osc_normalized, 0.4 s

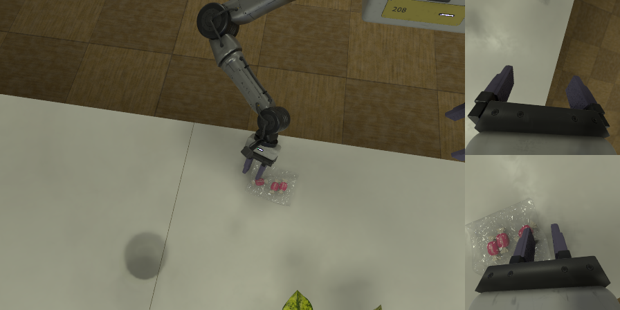R 484 -392 22, 61 -22 -76, -34 -94 0, 31. L 445 67 316, 3 -52 -85, -100 -8 2, 94. Base. Camera 969 -375 1160, -42 -7 -91, -16 99 0

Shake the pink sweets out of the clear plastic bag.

[0.001, -0.003, -0.009, 0.001, 0.005, 0.000, 1.00, 0.000, 0.000, 0.000, 0.000, 0.000, 0.000, -1.00, 0.000, 0.000, 0.000]
